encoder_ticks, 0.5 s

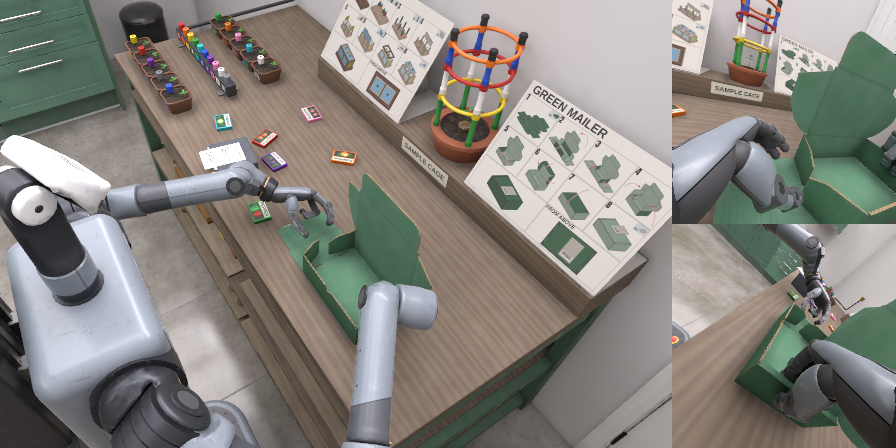R joints 35 50 -35 113 79 -72 -38, 529 -98 851, 11 -3 -99, 5 100 -2, 4, tips 16 36 123, 24 56 125, 6 57 124, -13 42 57. L joints -4 49 -8 118 80 -38 30, 543 196 859, 7 -82 -56, -99 -2 -10, 53, tips 17 -12 124, 27 -81 125, 6 -81 124, -13 -40 67. Torso joints 589. Base. Camera 144 -531 1819, 35 56 -75, 86 -51 2
2446,2613,1645,3334,2948,1230,1621,4,16,36,123,24,56,125,6,57,124,-13,42,57,2007,2607,1961,3389,2953,1619,2385,53,17,-12,124,27,-81,125,6,-81,124,-13,-40,67,589,0,0,2048

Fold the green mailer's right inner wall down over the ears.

2446,2611,1643,3332,2945,1231,1621,0,21,67,109,23,40,118,6,41,116,-13,41,57,2015,2571,1902,3403,2851,1643,2443,77,17,2,124,28,-95,125,6,-95,124,-13,-40,67,590,0,0,2048
